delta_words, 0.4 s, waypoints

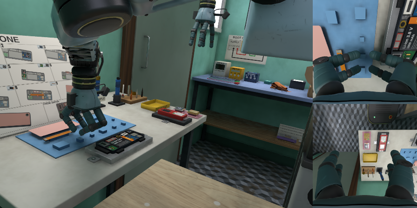R 184 -4 981, 0 100 0, -53 0 -85, 112, tips 19 -66 131, 19 66 131, -19 66 131, -19 -66 131. L -174 273 602, 1 100 0, 85 -1 -53, 16, tips 19 16 109, 19 -16 109, -19 -16 109, -19 16 109. Base. Camera 1119, 3 26 96, 99 -11 0

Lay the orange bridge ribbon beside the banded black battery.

R right 0 L left 67 down 7 away 7 tipaway 0 close 2t500499499i500502501m500501501r500499501 B500500500
